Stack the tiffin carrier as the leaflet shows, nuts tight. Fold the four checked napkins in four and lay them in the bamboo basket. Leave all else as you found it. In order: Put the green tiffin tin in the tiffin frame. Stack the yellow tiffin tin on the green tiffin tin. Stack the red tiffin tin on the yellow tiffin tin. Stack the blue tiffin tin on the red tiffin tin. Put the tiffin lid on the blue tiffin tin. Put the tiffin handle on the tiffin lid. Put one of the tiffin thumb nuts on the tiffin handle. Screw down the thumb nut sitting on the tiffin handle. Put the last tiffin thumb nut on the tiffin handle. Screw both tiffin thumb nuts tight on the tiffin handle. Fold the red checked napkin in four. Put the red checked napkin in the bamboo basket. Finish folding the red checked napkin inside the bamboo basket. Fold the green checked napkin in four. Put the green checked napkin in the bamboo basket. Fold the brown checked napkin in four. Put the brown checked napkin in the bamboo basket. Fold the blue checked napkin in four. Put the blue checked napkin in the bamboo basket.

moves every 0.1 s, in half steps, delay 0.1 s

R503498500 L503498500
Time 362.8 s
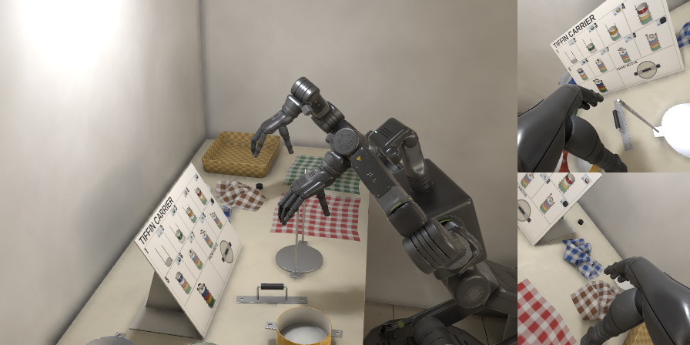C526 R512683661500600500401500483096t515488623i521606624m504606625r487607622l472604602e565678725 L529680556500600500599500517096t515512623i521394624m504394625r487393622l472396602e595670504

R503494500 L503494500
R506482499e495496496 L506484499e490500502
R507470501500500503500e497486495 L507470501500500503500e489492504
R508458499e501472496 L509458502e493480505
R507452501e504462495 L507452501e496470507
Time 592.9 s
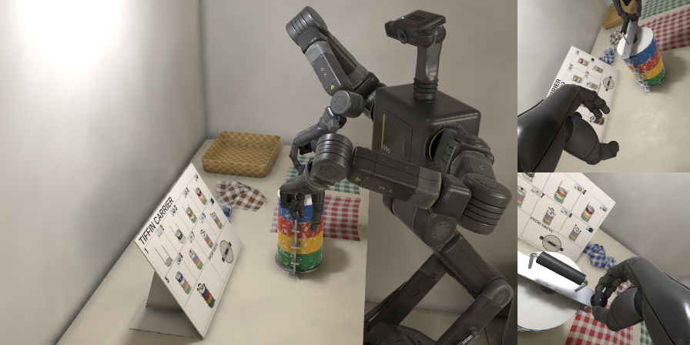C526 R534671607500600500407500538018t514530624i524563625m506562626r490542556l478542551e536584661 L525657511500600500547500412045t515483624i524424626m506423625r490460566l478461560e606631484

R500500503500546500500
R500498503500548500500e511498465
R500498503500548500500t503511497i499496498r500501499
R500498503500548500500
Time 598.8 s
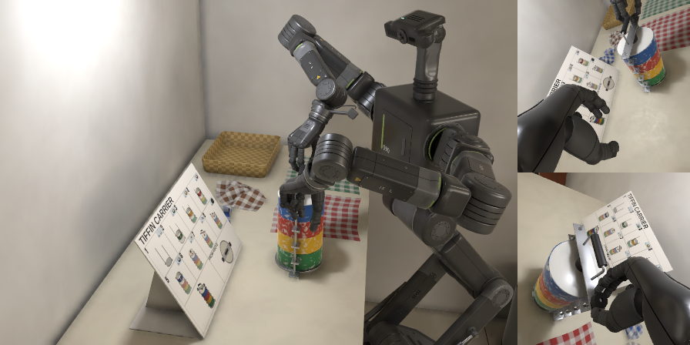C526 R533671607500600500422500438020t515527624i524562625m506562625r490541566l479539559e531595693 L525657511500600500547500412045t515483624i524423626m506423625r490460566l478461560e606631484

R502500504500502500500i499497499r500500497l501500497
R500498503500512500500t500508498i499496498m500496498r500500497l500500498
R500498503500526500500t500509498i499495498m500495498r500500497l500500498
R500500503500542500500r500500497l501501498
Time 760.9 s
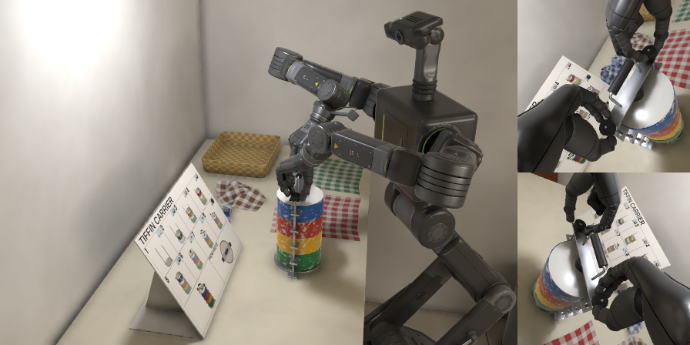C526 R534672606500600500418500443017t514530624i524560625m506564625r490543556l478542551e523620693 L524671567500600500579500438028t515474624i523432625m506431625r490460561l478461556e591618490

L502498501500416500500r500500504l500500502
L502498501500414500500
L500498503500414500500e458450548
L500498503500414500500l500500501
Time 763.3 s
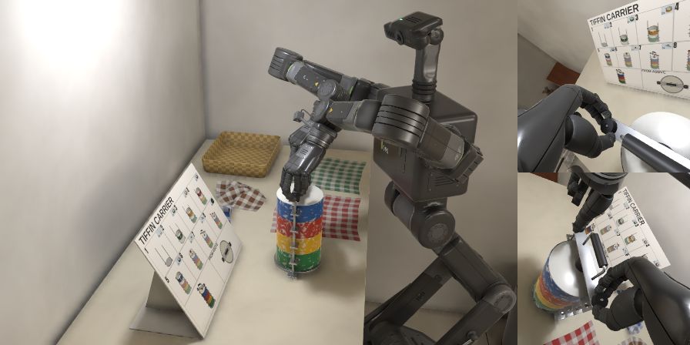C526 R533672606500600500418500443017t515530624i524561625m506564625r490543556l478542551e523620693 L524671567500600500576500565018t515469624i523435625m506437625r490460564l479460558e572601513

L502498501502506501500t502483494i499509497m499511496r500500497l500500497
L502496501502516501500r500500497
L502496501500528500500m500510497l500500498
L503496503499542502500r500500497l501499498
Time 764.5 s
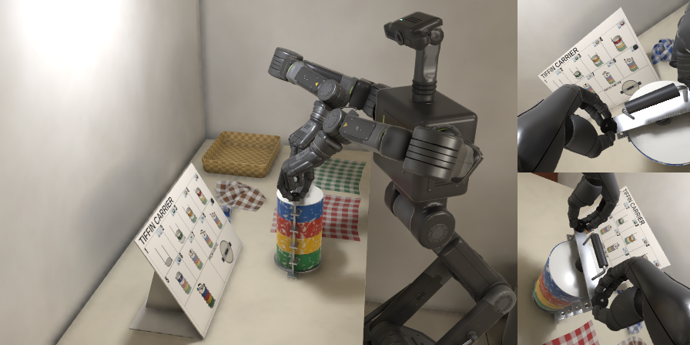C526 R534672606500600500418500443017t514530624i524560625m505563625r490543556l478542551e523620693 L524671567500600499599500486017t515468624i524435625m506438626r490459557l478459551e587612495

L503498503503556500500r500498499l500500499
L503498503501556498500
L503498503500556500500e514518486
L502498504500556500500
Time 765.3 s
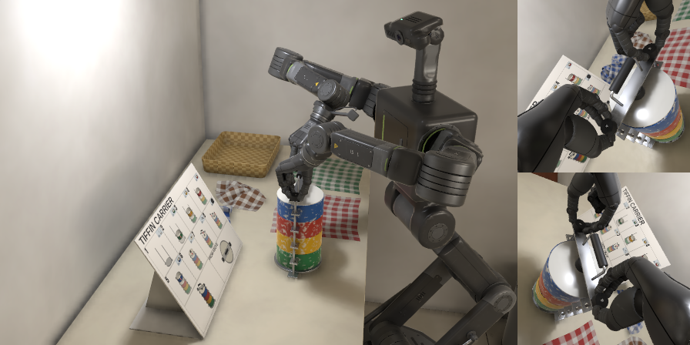C526 R534672606500600500418500443017t514530624i524560625m505563625r490543556l478542551e523620693 L524671567500600500563500423017t515469624i523436625m506439625r490457556l478459551e590622489

L505496504500526500500
L505498504501512498500
hold
hold
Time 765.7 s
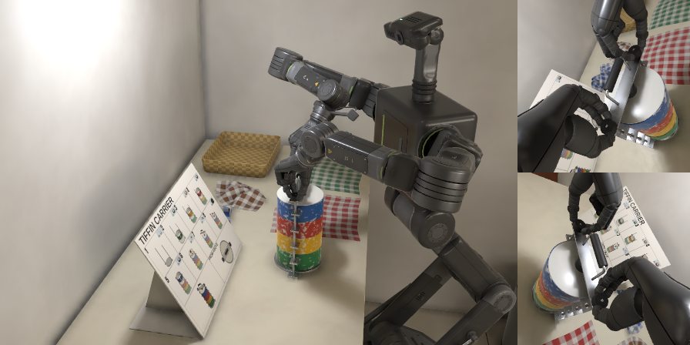C526 R534672606500600500418500443017t514530624i524560625m505563625r490543556l478542551e523620693 L524671567499600500554501416017t515469624i523436625m506439625r490457556l478459551e589624489

Lt501487496i499506499m500507497
Lt500495499i500502500m500502499
Lt500501500i500499500m500499500
Lt500501500i500499500m500499500
Lt500501500i500498500m500498500
L503498503t500502500i500497500m500498500
Lt500503500i500497500m500496500
Li500499500
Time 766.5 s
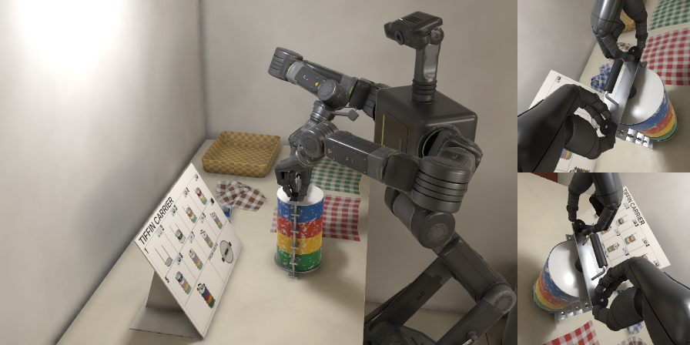C526 R534672606500600500418500443017t514530624i524560625m505563625r490543556l478542551e523620693 L524671567500600500554500416023t514472624i523433625m506435626r490457556l478459551e589624489

Lt501502500i500501500m500497500r500501501l500500501
Li500501500m500498500r500502503l500501503
L502498501500498500500i500499500r500503505l501503504
L502498501500484500500r500502506l501502505
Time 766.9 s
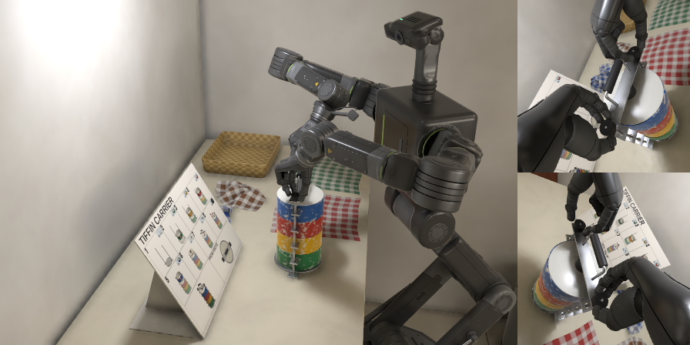C526 R534672606500600500418500443017t514530624i524560625m505563625r490543556l478542551e523620693 L524671567500600500554500416027t515475624i523433625m506432626r490459559l478460553e589624489

L502498501500468500500l501501503
L503498500499444502500m501500499e515466504
L503498500499428502500r500500502l500500502
L502496501500418500500r500500502
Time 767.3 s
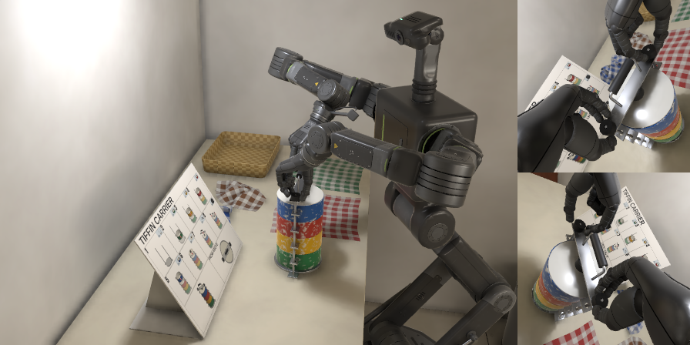C526 R534672606500600500418500443017t514530624i524560625m505563625r490543556l478542551e523620693 L524671567500600500578500438028t515475624i523431625m506432625r490460563l479461556e591619490

L500498503500416500500r500500502
L500498503500416500500r500500502l501500502e472454534
L500498503500416500500
L502498501500414500500
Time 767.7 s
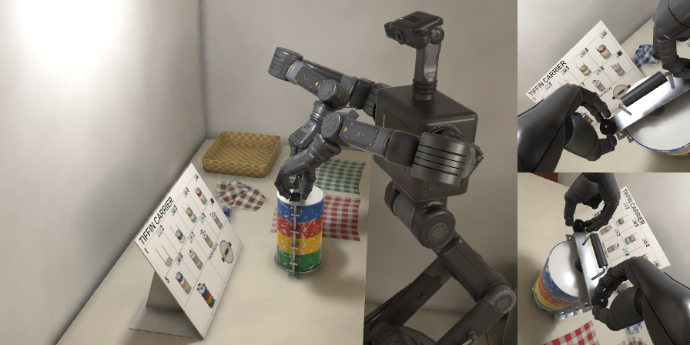C526 R534672606500600500418500443017t514530624i524560625m505564625r490543556l478542551e523620693 L524671567500600500599500489028t515475624i523431625m507432625r490460565l479461559e586610496

L502498501500414500500e449452562
L500496503500414500500
L500498503500418500500
L502498501500430500500
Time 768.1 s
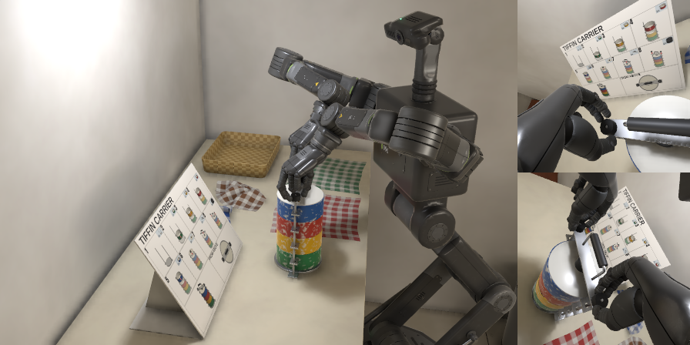C526 R534672606500600500418500443017t514530624i524561625m505564625r490543556l478542551e523620693 L524671567500600500589500545028t515475624i523431625m507432625r490460566l479461559e576602508

L502498501500448500500e470478546
L503498500500472500500
hold
L503500500500498500500
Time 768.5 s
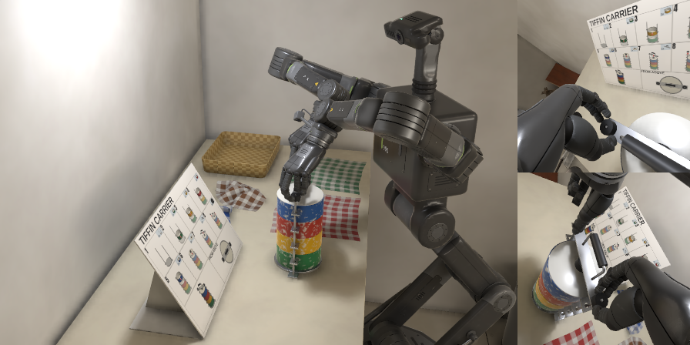C526 R534672606500600500418500443017t515530624i524561625m505564625r490543556l478542551e523620693 L524671567500600500576500565028t515475624i523431625m507432625r490460566l479461559e573599514

R502498501500502500500
Rt503516495m500492497
hold
Lt500495500i500504500m500504500
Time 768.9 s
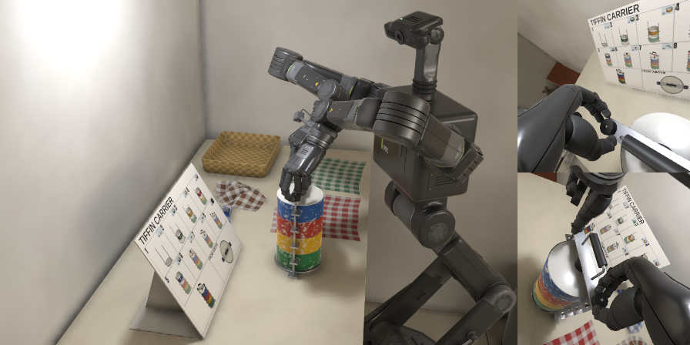C526 R534672606500600500417500444017t515530624i524561625m506564625r490543556l478542551e523620693 L524671567500600500576500565028t515475624i523431625m507432625r490460566l479461559e572599514

hold
Lm500504500
Li500504500m500504500
Lt500501500i500504500m500499500
Lt500499500i500499500m499500500
Lt501491498i500502499m500503499r500500499l500500499
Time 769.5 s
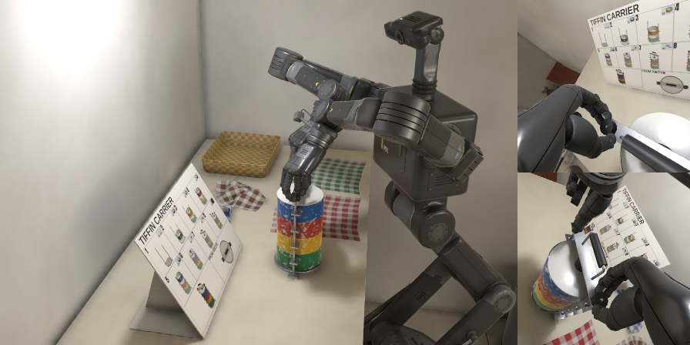C526 R534672606500600500417500444017t515531624i524561625m506564625r490543556l478542551e523620693 L524671567500600500576500565021t515471625i524435625m506435625r490460566l479461559e572599514

Lt502483495i499505498m500507498r500500497l500500497
L503498500500506500500t501489497i499505499m500505499
L502498501500516500500t501488497i499505499m500505498r500500497
R501498498 L500498500500530500500t501488496i499506498m499506497r500500497l501499497
L500498500500544500500t501486496i499508498m500507497
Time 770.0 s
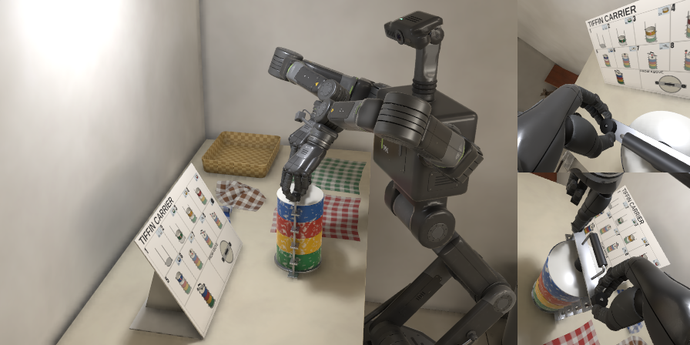C526 R534672606500600500417500444017t515531624i524561625m506564625r490543556l478542551e523620693 L524671567500600500580500560018t515469624i524435625m506436625r490460562l479461556e574600512

L503498500500552500500r500500497
L502496501500554500500m500506498r500500497l500500498
Rt501516495i498493498 L502496501502556501500e538524456
L502498501502556501500
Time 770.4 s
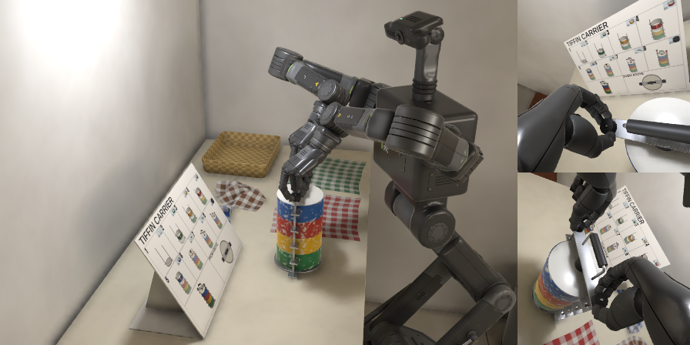C526 R534672606500600500417500444017t515530624i524561625m506564625r490543556l478542551e523620693 L524671567501600500596500529018t516469624i524436625m506437625r490460559l479460553e580605503

L502498501502556501500t500486496r500499498l500499499
L502498501500556500500
L502498501500556500500
L503498503500556500500r499499499l500499499e530522473
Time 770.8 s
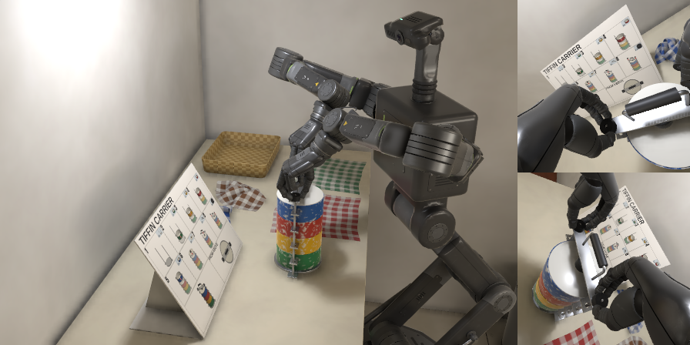C526 R534672606500600500417500444017t515530624i523561625m506564625r490543556l478542551e523620693 L524671567500600500600500491018t515469624i524436625m506437625r490459557l479459552e587611495

L502498504500556500500
L502496504500556500500t501485496m500507498r499499499
L502498504500558500500t501483495i499509497m500508497r500498499
L502498501500558500500t502481494i499510497m500509497
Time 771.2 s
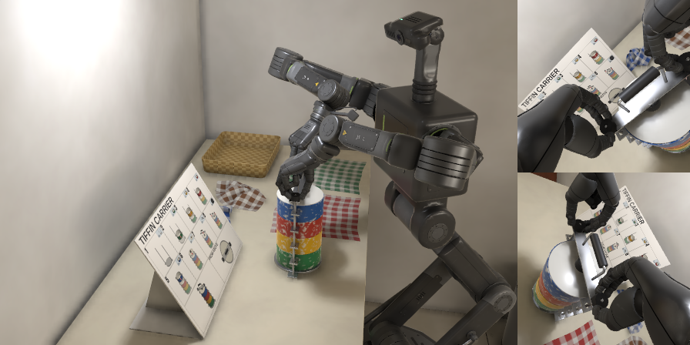C526 R534672606500600500417500444017t514530624i523560625m506564625r490543556l478542551e523620693 L524671567500600500590500455018t515469624i523436625m506437625r490458556l478458551e591616491

L503498503500558500500
L503498503500556500500
L502498504500550500500
L502498504500540500500
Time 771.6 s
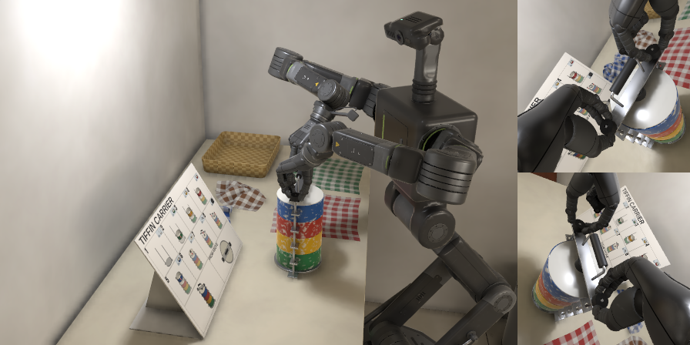C526 R534672606500600500417500444017t514530624i523560625m506564625r490543556l478542551e523620693 L524671567500600500566500425017t515469624i524437625m506437625r490457556l478458551e590622489

L505498504500528500500e493504502
L505496504
hold
hold
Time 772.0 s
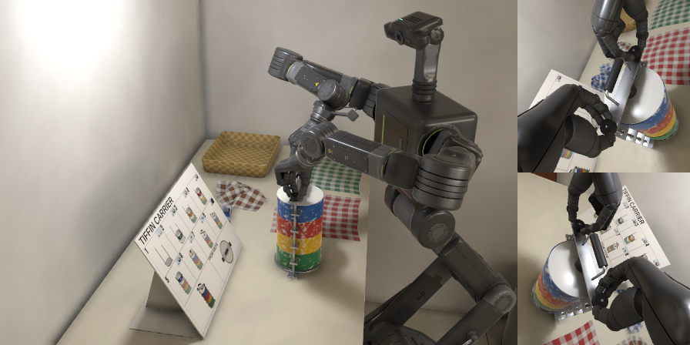C526 R533672606500600500417500444017t514530624i523560625m506563625r490543556l478542551e523620693 L524671567500600500554500416017t515469624i524437625m506438625r490457556l478458551e589622490

Lt501485495i499507498m500506497
Lt500495498i500502499m500502499
Lt500501500i500499500m500499500
Lt500501500m500499500
Lt500501500i500498500m500498500
L503498503t500501500i500497500m500497500
Lt501503500i500496500m500496500
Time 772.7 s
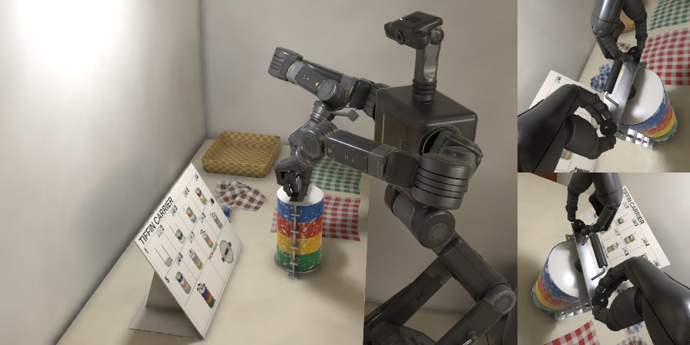C526 R534672606500600500417500444017t514530624i523560625m506564625r490543556l478542551e523620693 L524671567500600500554500416023t515473625i524434625m506435625r490457556l478458551e589622490

Lt501503500i500498500
hold
Lt500501500m500499500r500502504l500500503
L502498501500498500500i500499500r500501503l500501503
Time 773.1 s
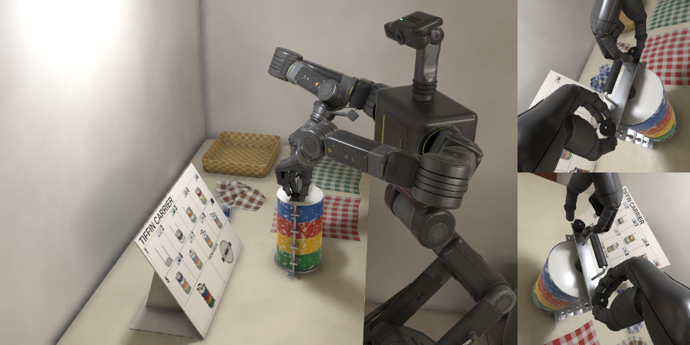C526 R534672606500600500417500444017t514530624i523560625m506564625r490543556l478542551e523620693 L524671567500600500554500416028t515475625i524432625m506432625r490457556l478458551e589622490

L502498501500484500500r500502507l501502506
L502498501500466500500r500500504
L502498501500444500500r500500504l500500503
L502498501500428500500r500500502l500500502
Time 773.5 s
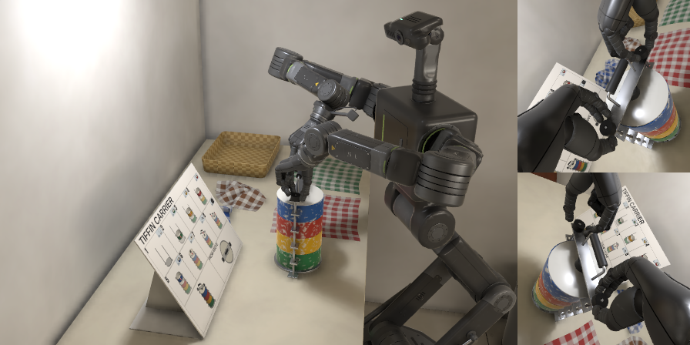C526 R534672606500600500417500444017t514530624i523560625m506564625r490543556l478542551e523620693 L524671567500600500570500429029t515476625i524431625m506431625r490459563l479460557e591620490

L502498501500420500500r500500502l500500502
L502498501500416500500l501501502
L502498501500414500500r500501501
L500498503500414500500r500501501e463450545
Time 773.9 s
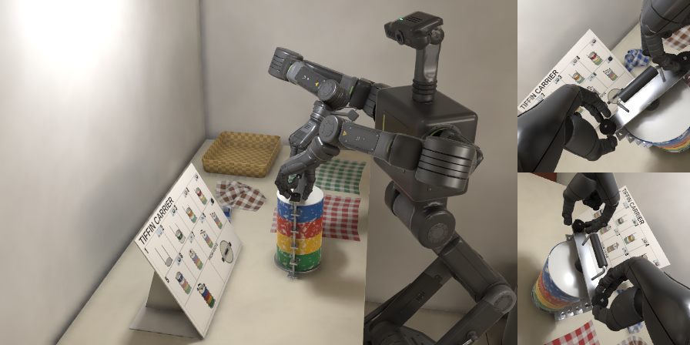C526 R534672606500600500417500444017t514530624i523560625m506564625r490543556l478542551e523620693 L525671567500600500597500476029t515476625i524431625m506431625r490459565l479461559e589612494

L500498503500416500500r500501501
L500498503500416500500
L502498501500416500500e447454571
R502498501 L502498501500416500500
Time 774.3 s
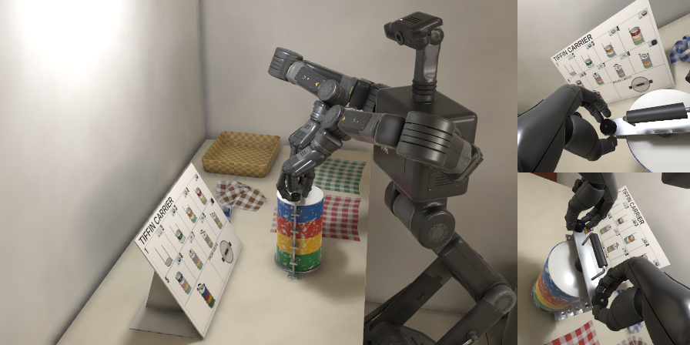C526 R534672606500600500417500444017t514530624i523561625m506564625r490543556l478542551e523620693 L524671567500600500595500532029t515476625i524431625m506431625r490460566l479461560e580603505

L502498501500430500500
L502498501500450500500
L502498501500472500500
hold
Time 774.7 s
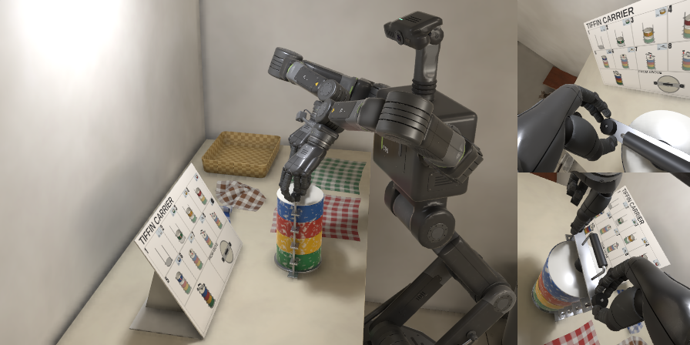C526 R533672606500600500417500444017t514530624i523561625m506564625r490543556l478542551e523620693 L524671567500600500577500564029t515476625i524431625m506431625r490460566l479461560e573599514

hold
hold
Lt500494500i500504500m500505500
hold
Lt500494500i500504500m500505500
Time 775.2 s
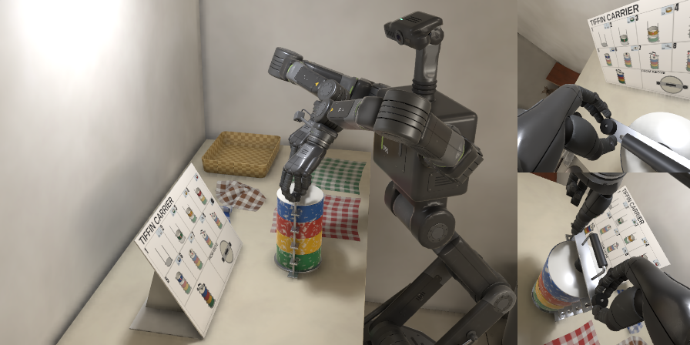C526 R534672606500600500417500444017t514530624i523561625m506564625r490543556l478542551e523620693 L524671567500600500576500565022t515472625i524434625m506435625r490460566l479461560e573599514

Lt500495500i500504500m500501500
Lt499500500i500505500
Lt500496499i499501500m500503499
Lt501488496i499504498m500507497r500500498l500500498
Lt502481493i498507497m500509496r500500497
L502498501500506500500t501482494l501500497
L500498500500516500500i499508498m499509497r500500497l501499497
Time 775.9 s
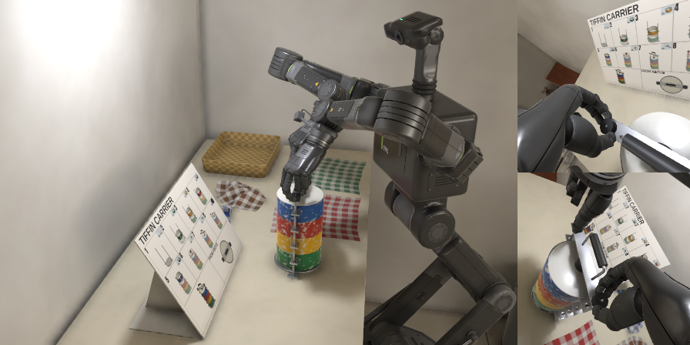C526 R533672606500600500417500444017t514530624i523561625m506564625r490543556l478542551e523620693 L524671567500600500576500565018t516469624i524436625m507436625r490460563l479461558e573599514

L501498498500530500500r500500497
L503498500500542500500t501482495l500500498e526510465
L503498500500552500500t501481494i499509497r500500497l500500498
L502498501499556502500t500485496i499508498m500507498l500500498
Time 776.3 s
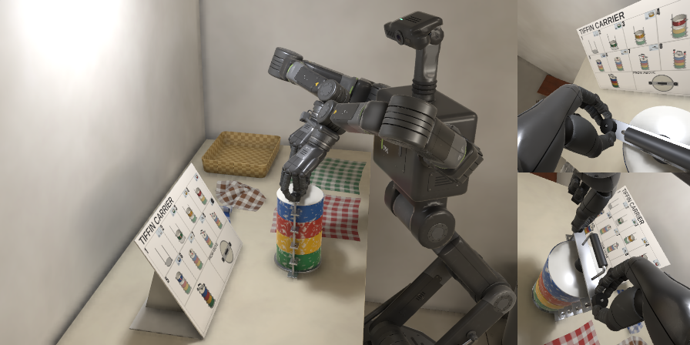C526 R534672606500600500417500444017t515530624i523561625m506564625r490543556l478542551e523620693 L524671567500600500589500546017t516469624i524436625m506437625r490460560l479460555e578601508

L502498501499556502500t499487496i499507498m500506498r500499497l500499498
L502498501500556500500l500499498
L502498501501556498500
L502498501500556500500r499499499e536526462
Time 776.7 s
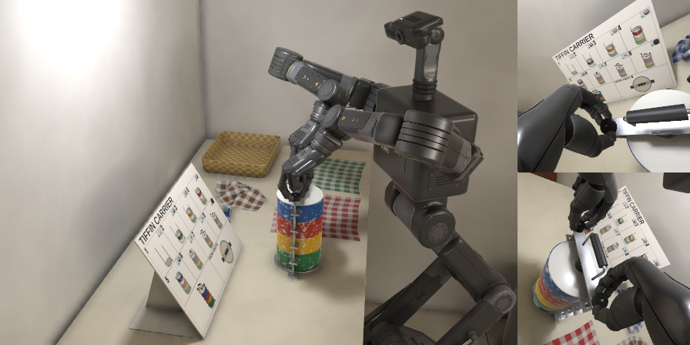C526 R534672606500600500417500444017t515530624i523561625m506564625r490543556l478542551e523620693 L524671567500600500599500510018t516469624i524435625m506437625r490459557l479460552e584607499

L502498501502556501500l500499499
L503498503500558500500
L502498504500558500500t498486496r500499499
L500498503500556500500
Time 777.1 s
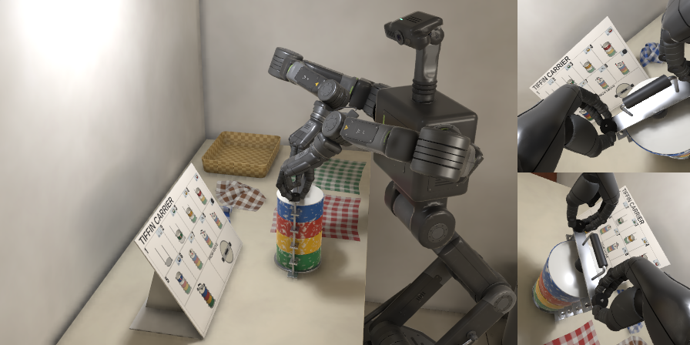C526 R534672606500600500417500444017t514530624i523561625m506564625r490543556l478542551e523620693 L524671567500600500596500472018t516469624i524435625m505437625r490458557l478459551e590613493

L503498503500556500500t499485495i499508498m501507497r500499499
L503498503500556500500t500482494i499508498m501508497
L502498504500556500500t499486495i499506498m500506497e500524490
L502498504500558500500t500484495i499507498m500507497
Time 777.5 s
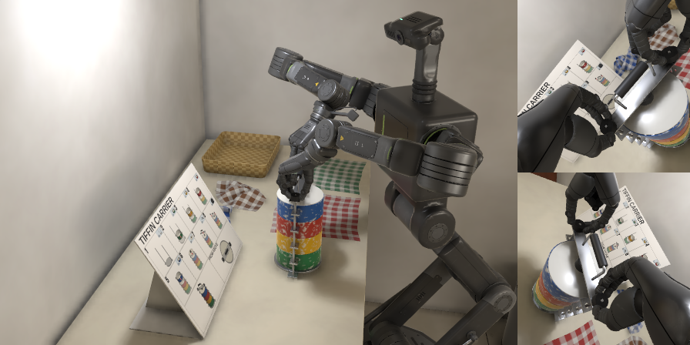C526 R534672606500600500417500444017t514530624i523560625m506564625r490543556l478542551e523620693 L524671567500600500579500439018t515469624i524436625m506437625r490457556l478458551e591618490

L502498504500552500500t500482494i499508498m500508497
L503498503500542500500t500480493i499509497
L505498504500526500500
Rt501516495i500495498 L505498504
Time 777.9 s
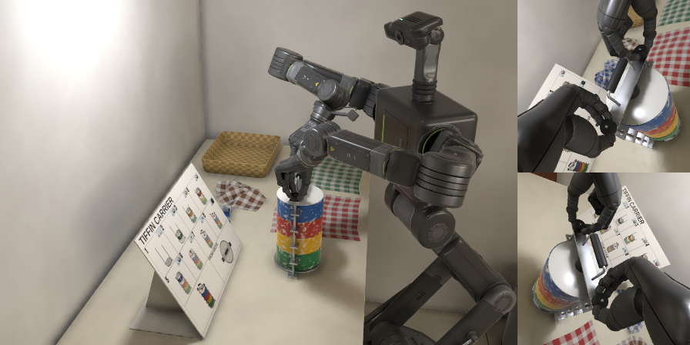C526 R534672606500600500417500444017t514530624i523560625m506563625r490543556l478542551e523620693 L524671567500600500556500417018t515469624i523436625m506437625r490457556l478458551e589622490

L505496504500504500500m499508496
hold
hold
Lt500485495i499506498m500506497
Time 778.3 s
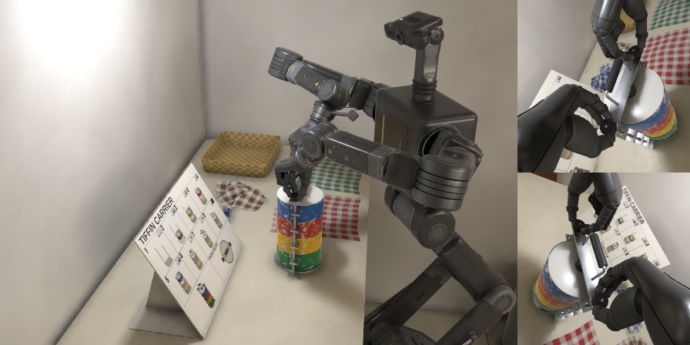C526 R534672606500600500417500444017t514530624i524560625m506564625r490543556l478542551e523620693 L524671567500600501554501416019t515470624i523436625m505437625r490457556l478458551e589623489

Lt500495499i500502500m500502500
Lt500501500i500499500m500499500
Lt500501500i500499500m500499500
L502498504t500501500i500498500m500498500
Lt500502500i500497500m500498500
Lt500503500i500497500m500496500
Li500499500m500497500
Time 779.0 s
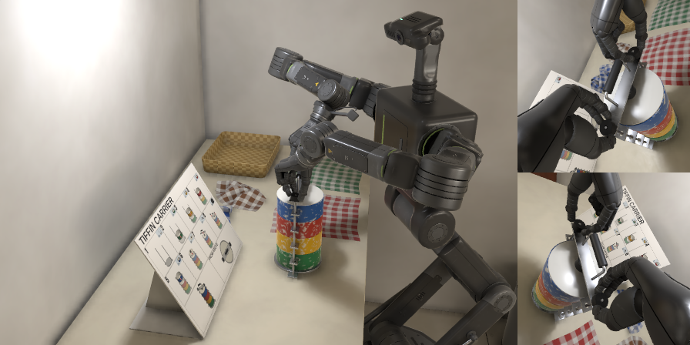C526 R534672606500600500417500444017t514530624i524560625m506564625r490543556l478542551e523620693 L524671567500600501554501416024t515473625i524433625m505434625r490457556l478458551e589623490

hold
Lm501499500r500500503l500501501
Li500499500r500501504l501502505
Lr500502507l500501504
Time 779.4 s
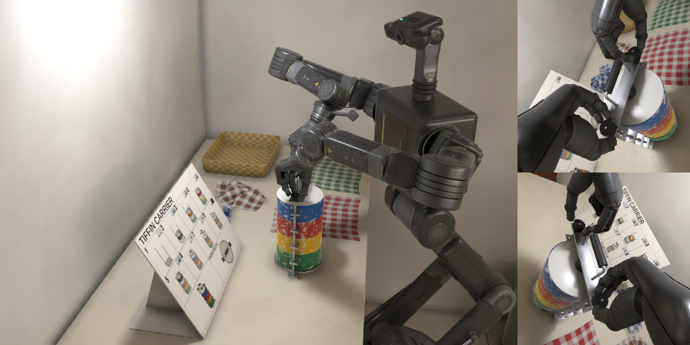C526 R534672606500600500417500444017t514530624i524560625m506564625r490543556l478542551e523620693 L524671567500600500554500416028t515475625i523433625m506432625r490458558l478460553e589623490

L502498501500498500500r500501504l500501503
L502498501500484500500r500499504l500500502e507486501
L503498500500466500500r500500502
L503498500498444499500r500500502l501500502
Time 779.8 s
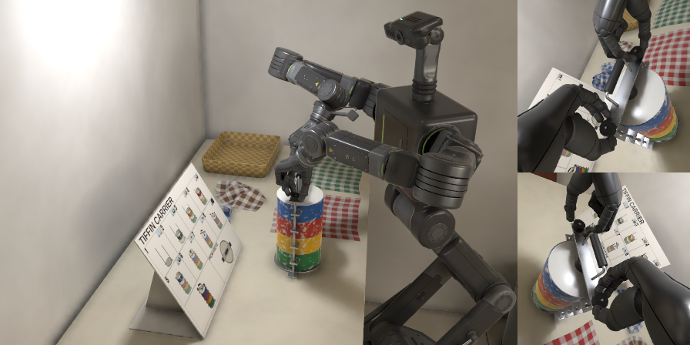C526 R533672606500600500417500444017t514530624i524560625m506564625r490543556l478542551e523620693 L524671567500600500562500422028t515475625i524432625m506431625r490458564l478460556e590621490

L502498501500428500500
L502498501499418502500r500500502l500500502
L502498501500414500500r500501501l500500502e489446530
L500498503500414500500r500501501
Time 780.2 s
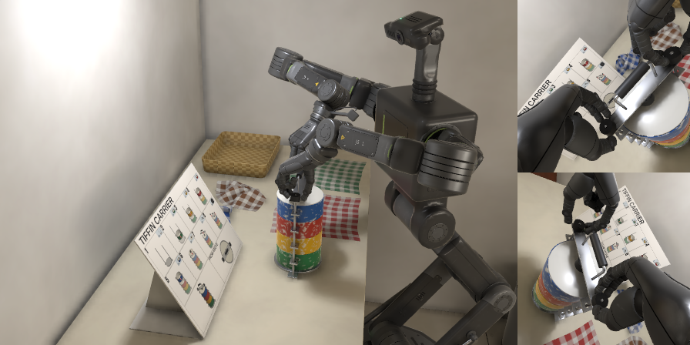C526 R534672606500600500417500444017t514530624i524560625m506564625r490543556l478542551e523620693 L525672567500600500593500462028t515475625i524432625m506431625r490459565l478460559e590613493

L500498503500414500500
L500498503500412500500
L502496501500414500500
L502498501500414500500l501501500e449454572
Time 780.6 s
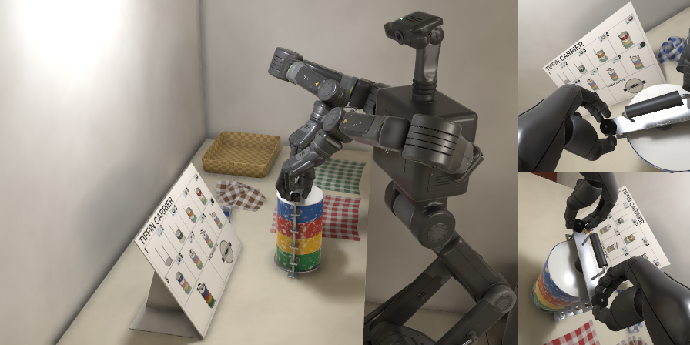C526 R534672606500600500417500444017t514530624i524561625m506564625r490543556l478542551e523620693 L524671567500600500598500519028t515475625i524432625m506431625r490460566l478460559e582604502

L502498501500416500500
L502498501500432500500
L503498503500450500500
L502498501500470500500
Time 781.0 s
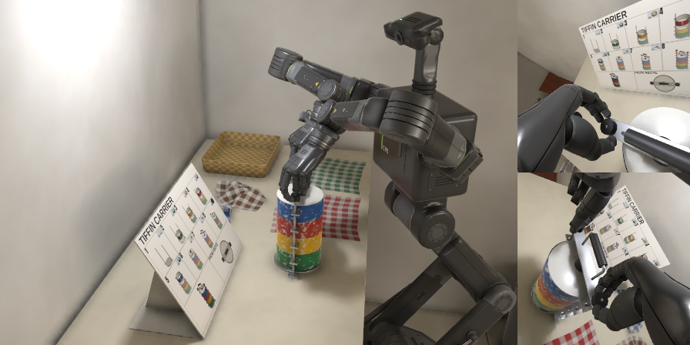C526 R533672606500600500417500444017t515530624i524561625m506564625r490543556l478542551e523620693 L524671567500600500578500562028t515475625i524432625m506431625r490460566l479461559e574598514

hold
hold
L503500500
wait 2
Lt500496500i500502500m500503500
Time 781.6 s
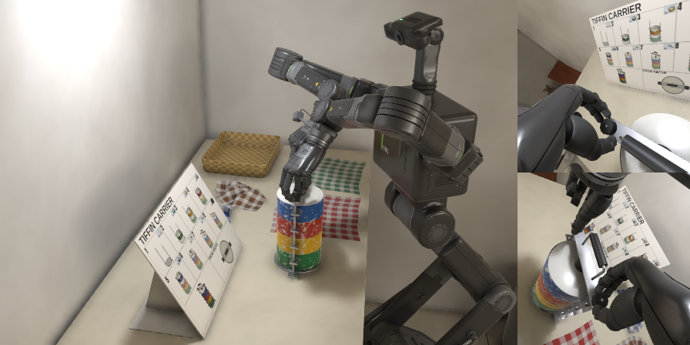C526 R534672606500600500417500444017t515530624i524561625m506564625r490543556l478542551e523620693 L524671567500600500575500566028t515475625i524432625m506431625r490460566l479461559e573597516

Lt500494500i500504500m500505500
Lm500505500
Lt500495500i500504500m500505500
Rt502516495i498494498 Lt500500499i500502500m500500499
Lt501492497i500503499m500504498
Lt502484495i499506498m500507497r500500497l500500498
Lt502479493i499509497m499510496l501500497
